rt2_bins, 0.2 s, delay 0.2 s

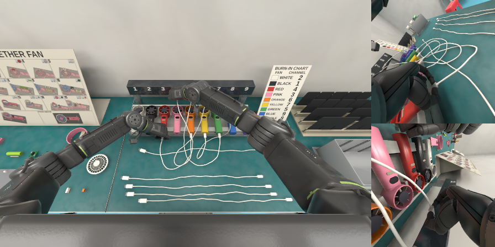R 660 45 144, 68 0 -73, -4 100 -4, 5, tips 16 26 90, 15 50 92, 5 38 52, -9 36 47, -18 35 43. L 472 112 46, 11 -5 -99, 2 100 -4, 2, tips 14 -28 90, 17 -48 91, 6 -38 52, -9 -37 47, -19 -35 42. Base. Head 0 56. Camera 126 1 695, 56 0 -83, 0 -100 0

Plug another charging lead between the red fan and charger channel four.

0 128 128 128 128 128 128 255 128 128 128 128 128 128 128 128 128 128 128 128 128 128 128 128 128 128 128 128 128 255 128 128 128 128 128 128 128 128 128 128 128 128 128 128 128 128 128 128 128 128
